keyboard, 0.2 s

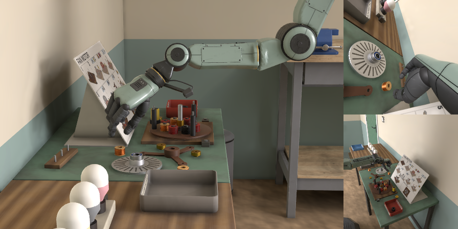R -148 439 1555, -40 90 19, -67 -13 -73, 23, tips 19 27 148, 20 85 150, 8 52 90, -13 49 79. Base. Camera 511, 0 25 97, 100 1 0

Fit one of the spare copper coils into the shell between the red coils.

> f13 x1
